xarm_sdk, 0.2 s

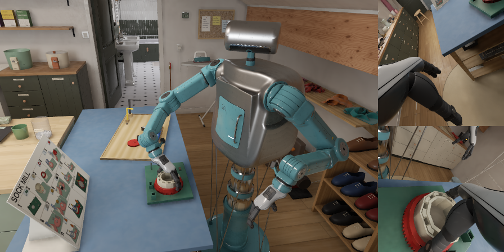R 418 -11 45, -5 -2 -100, -38 93 0, 96, tips 16 -24 117, 21 114 121, 4 112 121. L 191 365 90, -14 -3 -99, -99 -5 14, 96, tips 15 12 123, 21 -106 124, 4 -106 125. Base. Camera 725 846 794, -38 -81 -45, -91 42 1
right.set_servo_cartesian([417.5, -10.7, 44.8, 179.9, -2.8, -157.7])
right.set_gripper_position(850)
right.move_thumb(15.5, -23.5, 117.0)
right.move_index(21.3, 113.9, 120.7)
right.move_middle(3.7, 112.2, 120.8)
left.set_servo_cartesian([191.3, 365.5, 89.5, 171.7, -1.5, -87.1])
left.set_gripper_position(850)
left.move_thumb(15.1, 12.0, 123.1)
left.move_index(21.2, -105.6, 124.2)
left.move_middle(4.1, -106.2, 125.3)
base.move(0.0, 0.0, 0.0)

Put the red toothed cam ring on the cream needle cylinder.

right.set_servo_cartesian([419.0, -12.4, 45.8, 180.0, -2.8, -157.7])
right.move_thumb(12.5, -28.6, 113.0)
right.move_index(21.3, 124.9, 111.7)
right.move_middle(3.7, 119.2, 116.8)
left.set_servo_cartesian([191.6, 365.2, 89.6, 171.7, -1.5, -87.1])
